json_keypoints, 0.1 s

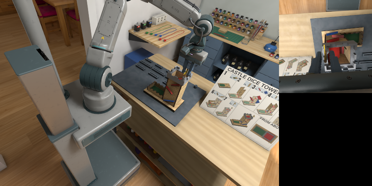R 433 -220 307, 0 0 -100, -10 100 0, 18. Base. Camera -187 -489 754, 52 48 -71, 73 -67 9
{"arm": {"points": [433.4, -219.5, 427.4, 435.0, -238.8, 307.5, 431.3, -200.6, 307.4]}, "base": [0.0, 0.0, 0.000]}

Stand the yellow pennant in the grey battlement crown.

{"arm": {"points": [433.6, -219.4, 437.4, 435.1, -238.8, 317.4, 431.3, -200.6, 317.3]}, "base": [0.1, 0.0, 0.000]}
